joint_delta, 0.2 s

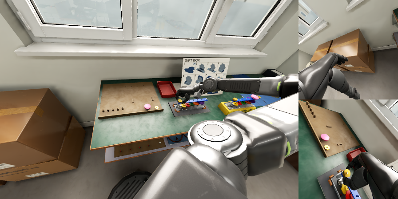R joints 62 128 -88 118 114 -20 -22, 252 -555 95, 0 0 -100, 100 -4 0, 12, tips 14 28 124, 16 66 125, 7 45 63, -10 42 56, -22 41 51. L joints 111 66 -84 128 72 -83 63, 450 241 248, 0 0 -100, -100 0 0, 96, tips 15 12 123, 21 -106 124, 4 -106 125, -13 -107 122, -28 -104 102. Torso joints 196. Base. Head -46 41. Camera 121 -61 559, 42 -54 -73, -71 -70 10

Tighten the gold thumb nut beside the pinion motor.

R498501501502499502502503t500498500i500502500m500500500r500500500l500499500 B500500500
